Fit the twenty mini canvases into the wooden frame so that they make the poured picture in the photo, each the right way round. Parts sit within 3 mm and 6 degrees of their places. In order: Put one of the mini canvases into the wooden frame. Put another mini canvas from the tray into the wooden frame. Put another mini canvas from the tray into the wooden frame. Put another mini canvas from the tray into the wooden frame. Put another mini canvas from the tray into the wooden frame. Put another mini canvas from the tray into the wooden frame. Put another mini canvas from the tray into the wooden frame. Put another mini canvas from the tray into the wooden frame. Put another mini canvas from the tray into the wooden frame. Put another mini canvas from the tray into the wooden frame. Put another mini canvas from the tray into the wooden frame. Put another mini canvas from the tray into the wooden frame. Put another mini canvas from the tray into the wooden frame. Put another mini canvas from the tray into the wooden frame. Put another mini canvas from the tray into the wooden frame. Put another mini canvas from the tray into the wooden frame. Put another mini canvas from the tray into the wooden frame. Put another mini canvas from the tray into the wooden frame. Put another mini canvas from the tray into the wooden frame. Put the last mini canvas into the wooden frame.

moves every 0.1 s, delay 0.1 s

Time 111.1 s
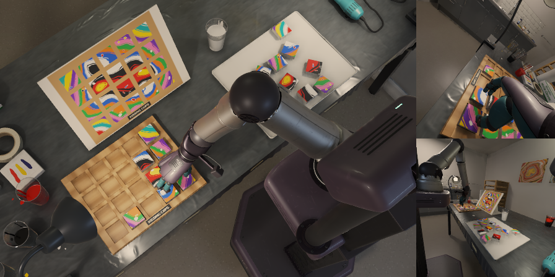C571 R483842344500600500419500441056t514515624i522586626m505586626r490543556l478542551e526706350

R555499540e511495521
R555500541500502500500e511497524
R555500541500503500500
R555500541
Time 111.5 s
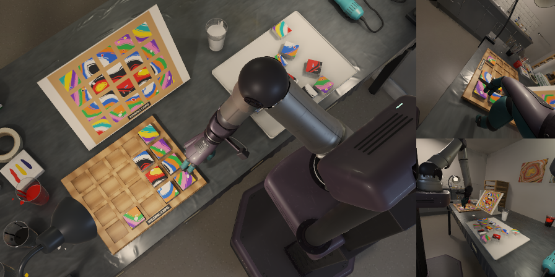C571 R501842358500600500418500443056t514515624i522586626m504586626r490543556l478542551e529705358

R555499540500503499500
R555500540500503499500
R555500540
R555500540500502500500
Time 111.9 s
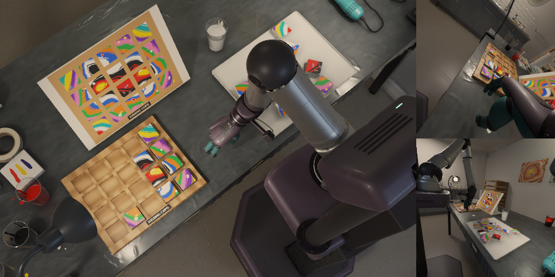C571 R517842370500600500416500446056t514515624i522586626m504586626r490543556l478542551e534705369

R555500540500503500500e512508532
R556500540
R556501540500503499500
R555501541
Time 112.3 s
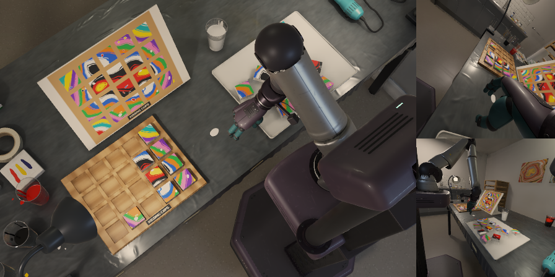C571 R534842384500600500415500448056t514515624i522586626m504586626r490543556l478542551e538708380

R553502539500503499500
R550503537
R545504532500503500500
R538505528500503500500
